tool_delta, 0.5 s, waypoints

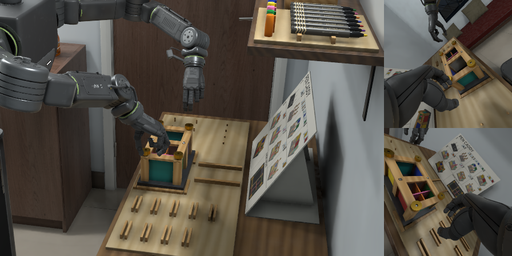R -79 717 1313, -2 100 0, 97 2 25, 32, tips 13 17 104, 20 61 105, 5 61 105, -8 34 55, -18 33 50. L 17 715 1609, 1 100 1, 3 -1 100, 33, tips 13 -17 105, 20 -62 105, 5 -62 105, -8 -34 56, -18 -33 50. Base. Camera 868, 2 44 90, 100 -4 0

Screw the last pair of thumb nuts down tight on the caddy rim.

R414501491498499447501t500500500i500500500m500500500r500500500l500500500 L508582493500500435499t501500500i500500500m500500500r500500500l500500500 B500500500
